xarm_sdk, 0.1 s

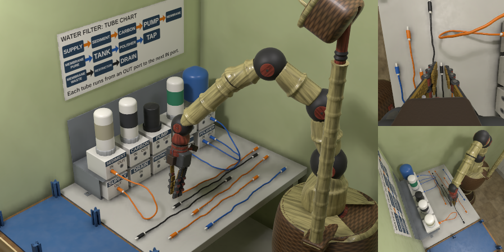R 546 226 86, 2 17 -99, 99 -14 -1, 20. Camera -545 1661 1418, 50 -70 -50, -81 -58 0
arm.set_servo_cartesian([546.3, 225.8, 86.0, -179.7, -9.7, 81.6])
arm.set_gripper_position(129)

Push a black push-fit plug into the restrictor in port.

arm.set_servo_cartesian([545.7, 216.8, 73.9, -179.7, -9.6, 82.4])
